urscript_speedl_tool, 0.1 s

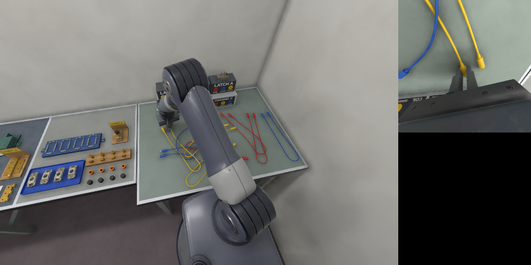R -173 730 565, -11 97 23, -91 0 -41, 11. Base. Camera 753, 0 82 57, 100 0 0

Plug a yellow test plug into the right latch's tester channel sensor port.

speedl(in_tool([-0.040, -0.056, -0.116, 0.08, -0.02, 0.34]), a=5)
rq_move(254)
set_base([0.000, 0.000, 0.00])
